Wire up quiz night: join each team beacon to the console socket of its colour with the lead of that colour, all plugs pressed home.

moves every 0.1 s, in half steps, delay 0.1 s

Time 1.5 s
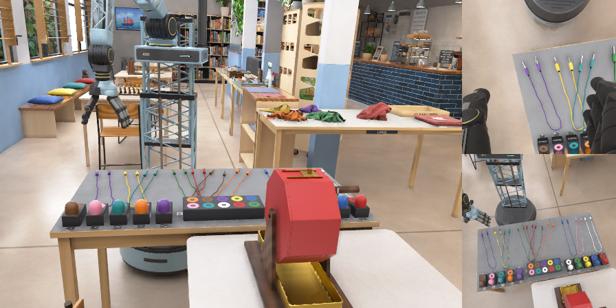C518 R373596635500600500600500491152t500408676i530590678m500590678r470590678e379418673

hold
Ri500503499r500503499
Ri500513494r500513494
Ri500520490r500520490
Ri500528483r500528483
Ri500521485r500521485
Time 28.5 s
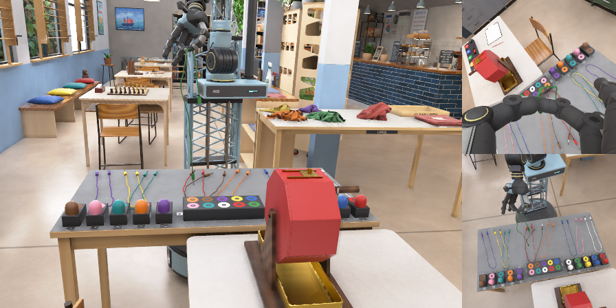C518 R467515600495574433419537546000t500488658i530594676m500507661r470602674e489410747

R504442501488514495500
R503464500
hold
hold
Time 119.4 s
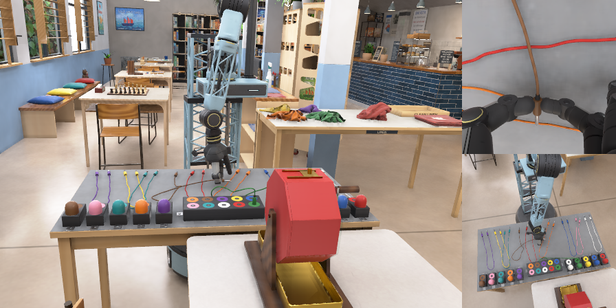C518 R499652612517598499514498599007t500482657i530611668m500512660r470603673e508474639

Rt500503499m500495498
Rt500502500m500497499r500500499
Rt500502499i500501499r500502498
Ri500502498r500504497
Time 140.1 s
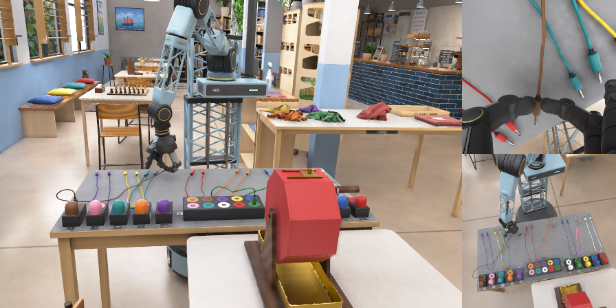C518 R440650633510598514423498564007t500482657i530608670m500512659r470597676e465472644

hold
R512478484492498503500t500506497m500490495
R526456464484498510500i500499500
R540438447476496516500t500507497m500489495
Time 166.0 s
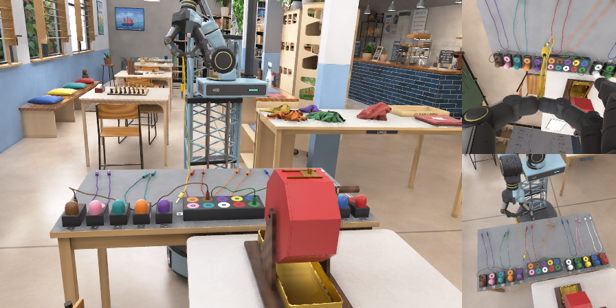C518 R462527598493593465599511509000t500488657i530595676m500507660r470595676e444422728

R536562504504498498500
R536562507504500498500
R537562506504500498500
R539562504507500498500
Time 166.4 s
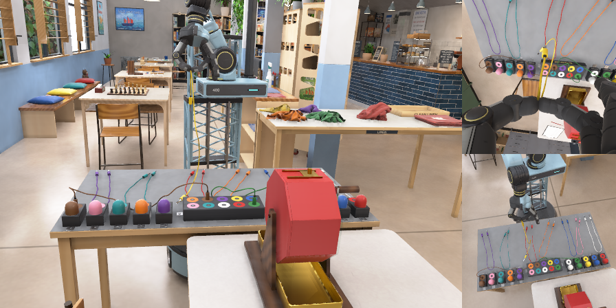C518 R470539599494595468599509510000t500488657i530595676m500507660r470595676e444423720

R536562504
R534562506504500498500
R536562507504500498500
R537562506507500498500
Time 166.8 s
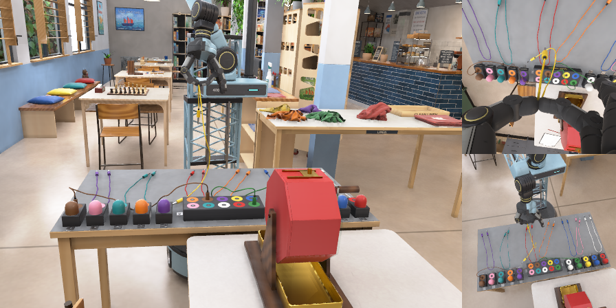C518 R476551600495596471599508510000t500488657i530595676m500507660r470595676e445425713

R536562504
R536562504504500498500e499522449
R537560506504500498500e499524449
R536562504506500500500e505524449
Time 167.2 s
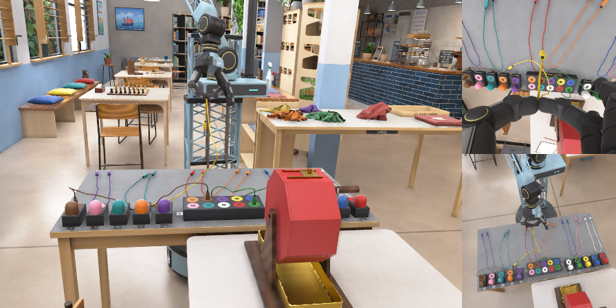C518 R484564600496597474599506510000t500488657i530595676m500507660r470595676e445429703

R536562504506500500500e519518448
R537562506504500498500e520518449
R537560506504500498500e516520448
R536562507504500498500
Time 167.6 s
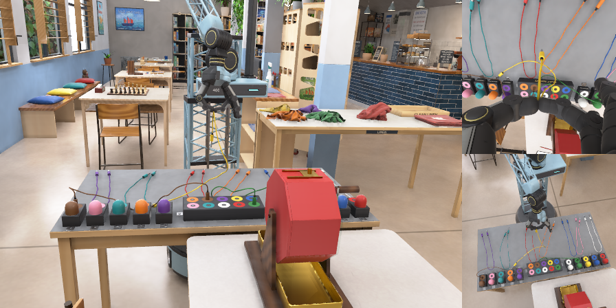C518 R492578601497598478599505510000t500488657i530595676m500507660r470595676e448434689

R536562504504498498500
R537562506506498500500
R537562506506500500500
R537562506504500498500
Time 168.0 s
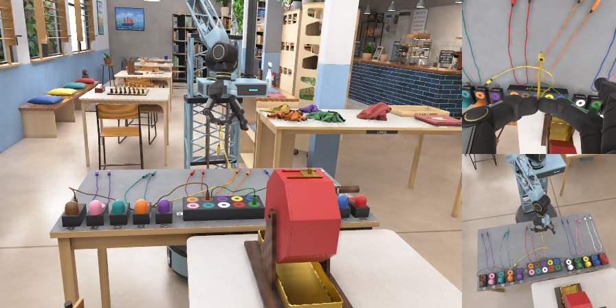C518 R499589602498598482599504511000t500488657i530595676m500507660r470595676e450439681

R537562506505500497500
R534560506
R534562506506500500500
R537562506506500500500e519542448
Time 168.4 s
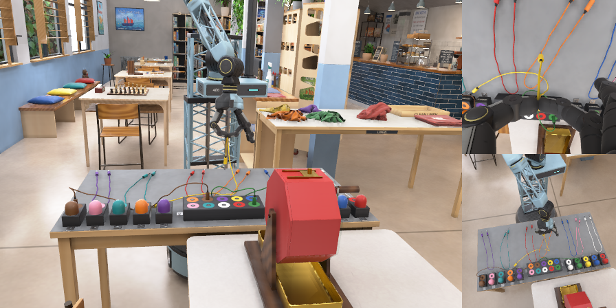C518 R507604603499599486599502511000t500488657i530595676m500507660r470595676e455448667

R539562504504500498500e516546448
R531558503504500498500
R521536503
R509514502
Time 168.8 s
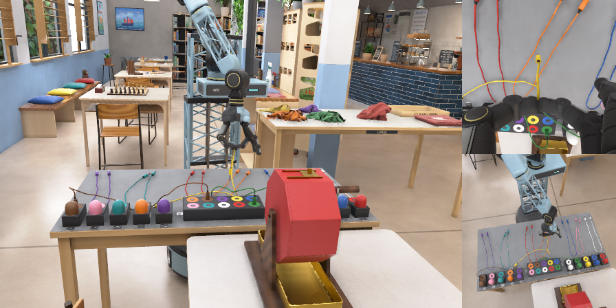C518 R513615604500599489599501511000t500488657i530595676m500507660r470595676e458456658

hold
hold
hold
hold
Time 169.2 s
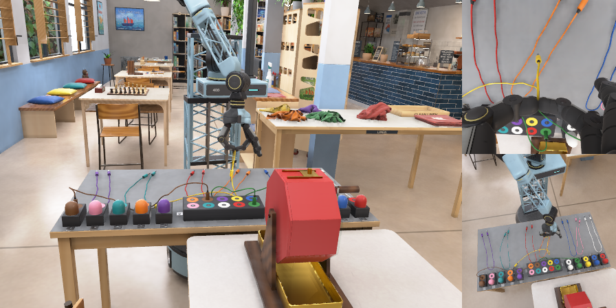C518 R514615604500599489599501511000t500488657i530595676m500507660r470595676e458456658

hold
R500498500
hold
hold
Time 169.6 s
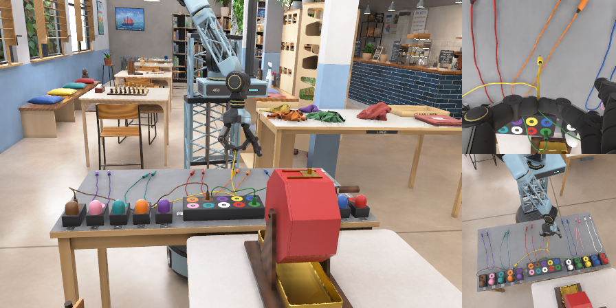C518 R514615604500599489599501511000t500488657i530595676m500507660r470595676e458456658

hold
R516524503501500498500
R530548505504500498500
R539564504506500500500
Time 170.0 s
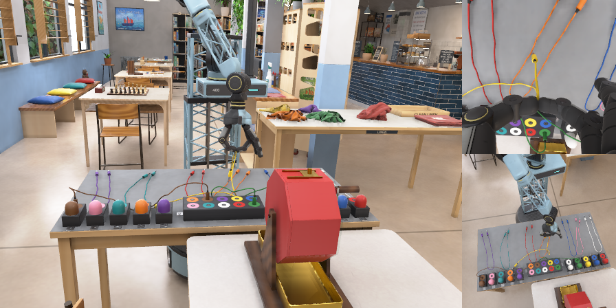C518 R516620605501599490599500511000t500488657i530595676m500507660r470595676e460459654

R537564503506500500500
R540564508504500498500
R544562507504500498500
R547552506
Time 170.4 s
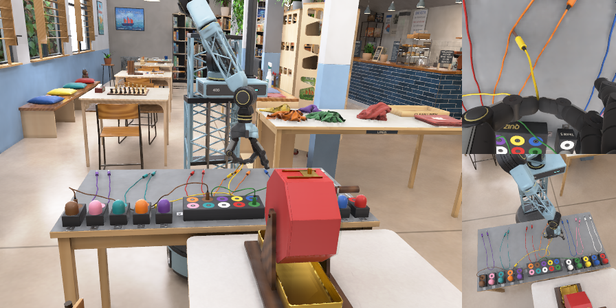C518 R523631605502600493599499511000t500488657i530595676m500507660r470595676e465467647

R543538505503500500500
R533524505
R526518504
R530524505e521522484
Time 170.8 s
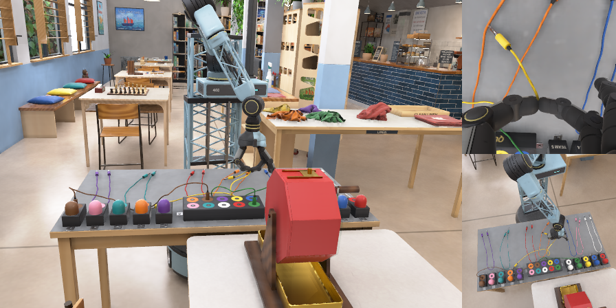C518 R532639606502600495599499511000t500488657i530595676m500507660r470595676e473475640

R540536505
R544556507
R543566505
R536562507
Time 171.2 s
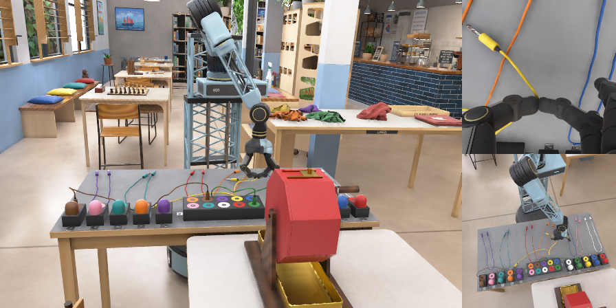C518 R539647607502600495599499511000t500488657i530595676m500507660r470595676e478481636

R527544502
R514524502
hold
hold
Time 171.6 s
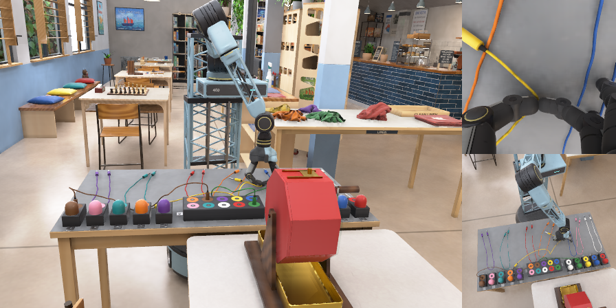C518 R544655608503600496599497511000t500488657i530597675m500507660r470595676e484488632

hold
R500504500499500504500
hold
R500504500
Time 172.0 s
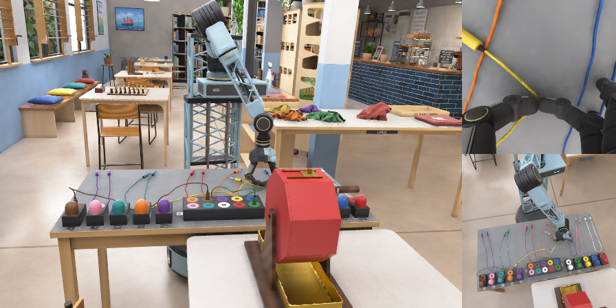C518 R544655608504600496599496511000t500488657i530597675m500507660r470595676e483489632

hold
Rt500505497i500500499m500491494r500502499
Rt500497499i500512493m500501497r500513493
Rt500488500i500524485m500513499r500523487
Rt500485501i500517490m500517500r500524485
